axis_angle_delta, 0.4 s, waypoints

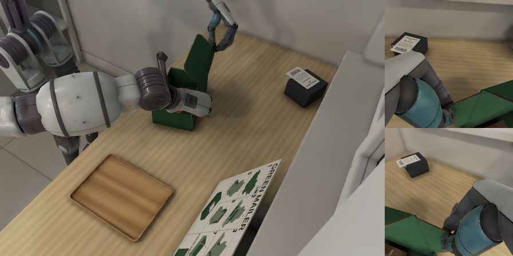R 696 -99 187, -25 49 -83, 96 23 -15, 0, tips 22 49 153, 30 66 154, 6 67 154. L 652 223 186, -11 -55 -83, -99 -5 16, 0, tips 19 -47 152, 25 -64 154, 6 -65 153. Base. Camera 945 -738 928, -23 59 -78, 92 39 2

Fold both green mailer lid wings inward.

right position: -1.2 0.0 0.0; rotation: -0.02 0.00 -1.00 12.5; thumb: 0.3 2.8 -1.2; index: -0.1 -1.8 -0.8; middle: 0.1 -1.1 -0.5
left position: -1.2 -0.3 -0.1; rotation: 0.04 0.04 1.00 12.3; thumb: 0.6 -2.8 -1.1; index: 0.3 1.9 -0.8; middle: 0.0 0.8 -0.4
base: 0.0 0.0 0.0
